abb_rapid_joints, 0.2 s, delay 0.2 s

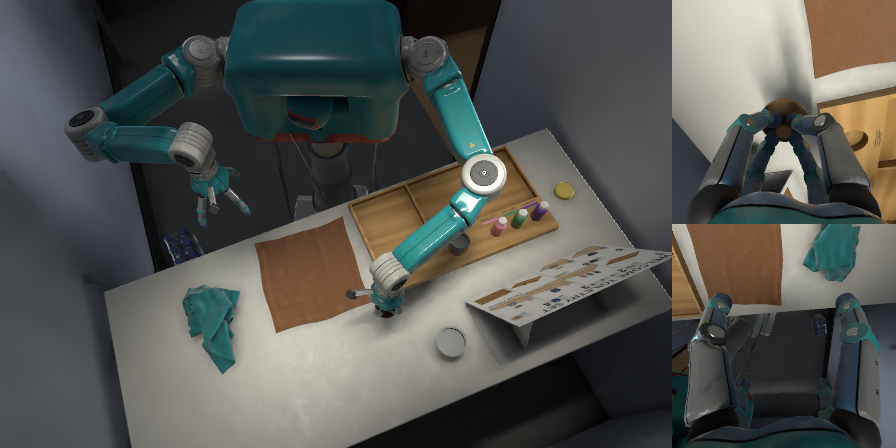R joints 80 59 -51 119 -76 105 14, 372 -201 360, 1 1 -100, -43 -90 -1, 126, tips 0 -73 123, 72 0 123, 0 72 123, -72 0 123. L joints 73 40 -80 76 -98 73 -74, 538 193 113, 6 -1 -100, -58 -81 -3, 11, tips 0 12 123, 12 0 123, 0 -12 123, -12 0 122. Torso joints 541. Base. Camera 909 164 1355, -43 -8 -90, -6 100 -6
T_ROB_R: MoveAbsJ [80.4,59.1,-50.6,118.8,-76.5,104.8,14.0], vmax, fine, tool0;
T_ROB_R: g_MoveTo 126.1;
T_ROB_R: Set_thumb [0.0,-72.6,123.2];
T_ROB_R: Set_index [72.5,0.0,123.2];
T_ROB_R: Set_middle [0.0,72.5,123.2];
T_ROB_R: Set_ring [-72.4,0.0,123.2];
T_ROB_L: MoveAbsJ [73.0,39.9,-80.4,76.4,-97.8,73.0,-73.9], vmax, fine, tool0;
T_ROB_L: g_MoveTo 10.9;
T_ROB_L: Set_thumb [0.0,11.9,122.5];
T_ROB_L: Set_index [11.9,0.0,122.8];
T_ROB_L: Set_middle [0.0,-12.3,122.9];
T_ROB_L: Set_ring [-12.4,0.0,122.5];
Set_torso [541.3];
Set_base [0.0,0.0,0.0];

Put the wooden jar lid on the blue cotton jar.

T_ROB_R: Set_thumb [0.0,-72.5,123.2];
T_ROB_R: Set_index [72.3,0.0,123.3];
T_ROB_R: Set_middle [0.0,72.3,123.3];
T_ROB_R: Set_ring [-72.3,0.0,123.3];
T_ROB_L: MoveAbsJ [68.3,56.3,-81.0,98.0,-99.8,71.5,-68.7], vmax, fine, tool0;
T_ROB_L: g_MoveTo 0.0;
T_ROB_L: Set_thumb [0.0,-5.0,112.6];
T_ROB_L: Set_index [-11.9,0.0,106.8];
T_ROB_L: Set_middle [-1.0,12.5,106.0];
T_ROB_L: Set_ring [11.5,0.0,106.5];
